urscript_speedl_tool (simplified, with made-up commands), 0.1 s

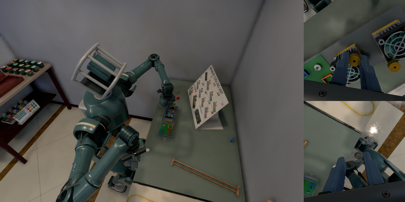R -101 737 360, -1 100 0, -89 -1 -45, 31. L 93 907 852, 0 100 0, 85 0 52, 20. Base. Camera 1011, -2 69 72, 100 2 0

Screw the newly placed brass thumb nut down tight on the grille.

right: speedl(in_tool([0.000, 0.000, 0.000, 0.00, 0.00, 0.00]), a=5)
right: rq_move(184)
left: speedl(in_tool([-0.001, 0.000, 0.000, 0.04, 0.06, 2.06]), a=5)
left: rq_move(255)
set_base([0.000, 0.000, 0.00])
